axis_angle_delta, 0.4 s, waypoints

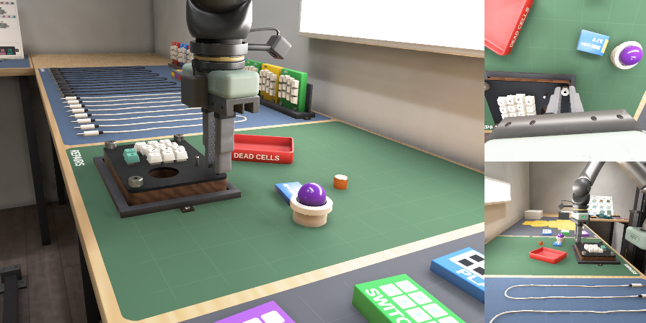R 172 -452 48, 0 0 -100, -99 -15 1, 15. Base. Camera -315 -247 235, 84 -42 -34, -43 -90 3

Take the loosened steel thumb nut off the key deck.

position: 0.0 0.0 0.4; rotation: -0.01 -0.04 1.00 2.1; gripper: 0.0
base: 0.0 0.0 0.0
